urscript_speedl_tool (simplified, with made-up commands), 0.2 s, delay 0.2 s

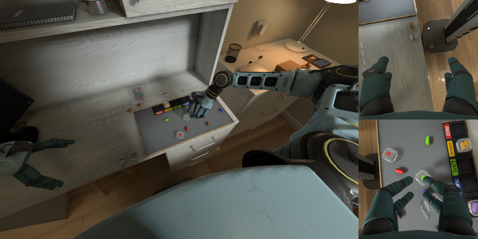R 74 505 364, -47 87 -14, -27 1 96, 19, tips 19 -18 131, 19 17 131, -19 18 131, -19 -18 131. L -382 399 93, 41 91 9, 21 1 -98, 112, tips 19 66 131, 19 -66 131, -19 -66 131, -19 66 131. Base. Head -22 57. Camera 563, 0 84 54, 100 0 0

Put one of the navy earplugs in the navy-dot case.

right: speedl(in_tool([0.000, 0.000, 0.000, 0.00, 0.00, 0.00]), a=5)
right: rq_move(212)
right: set_thumb([0.000, 0.000, 0.000])
right: set_index([0.000, 0.000, 0.000])
right: set_middle([0.000, 0.000, 0.000])
right: set_ring([0.000, 0.000, 0.000])
left: speedl(in_tool([-0.001, -0.002, 0.000, 0.00, 0.00, 0.00]), a=5)
left: rq_move(0)
left: set_thumb([0.000, 0.000, 0.000])
left: set_index([0.000, 0.000, 0.000])
left: set_middle([0.000, 0.000, 0.000])
left: set_ring([0.000, 0.000, 0.000])
set_base([0.000, 0.000, 0.00])
set_head([0.00, 0.00])
